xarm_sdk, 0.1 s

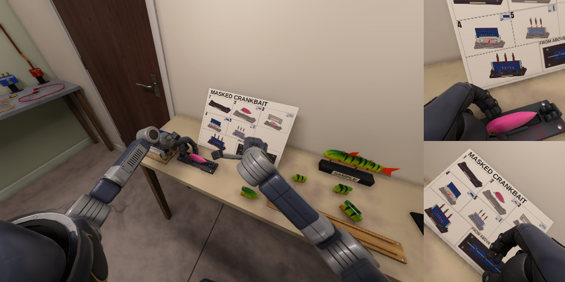R 543 0 163, 34 0 -94, 94 0 34, 18, tips 15 30 125, 24 63 125, 6 63 125, -10 40 66, -21 39 59. L 596 246 41, -7 -48 -87, -99 15 0, 30, tips 15 -24 124, 24 -69 125, 6 -70 125, -10 -41 65, -21 -39 59. Base. Camera 115 23 613, 71 19 -68, 26 -97 0
right.set_servo_cartesian([542.7, -0.3, 162.7, 160.0, -0.2, 90.0])
right.set_gripper_position(156)
right.move_thumb(15.2, 30.2, 124.9)
right.move_index(23.6, 62.7, 125.4)
right.move_middle(6.3, 63.0, 125.4)
right.move_ring(-10.1, 39.9, 66.1)
right.move_little(-21.4, 39.0, 59.4)
left.set_servo_cartesian([595.6, 246.3, 41.0, -180.0, -29.3, -98.4])
left.set_gripper_position(265)
left.move_thumb(14.9, -24.3, 124.0)
left.move_index(23.8, -68.9, 125.2)
left.move_middle(6.2, -69.7, 125.1)
left.move_ring(-9.9, -41.0, 65.1)
left.move_little(-21.3, -38.8, 59.3)
base.move(0.0, 0.0, 0.0)

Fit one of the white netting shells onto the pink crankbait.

right.set_servo_cartesian([542.8, -0.2, 162.7, 160.0, -0.2, 90.0])
right.set_gripper_position(162)
right.move_thumb(15.3, 29.5, 124.4)
right.move_index(23.7, 63.6, 125.4)
right.move_middle(6.3, 62.4, 125.3)
right.move_ring(-10.2, 40.0, 66.3)
right.move_little(-21.2, 39.0, 59.3)
left.set_servo_cartesian([596.0, 246.0, 51.0, -180.0, -29.3, -98.4])
left.move_thumb(14.9, -24.5, 124.0)
left.move_index(23.8, -68.8, 125.2)
left.move_middle(6.2, -70.0, 124.9)
left.move_ring(-9.9, -40.1, 66.0)
left.move_little(-20.9, -38.8, 59.2)
base.move(0.0, 0.1, 0.0)
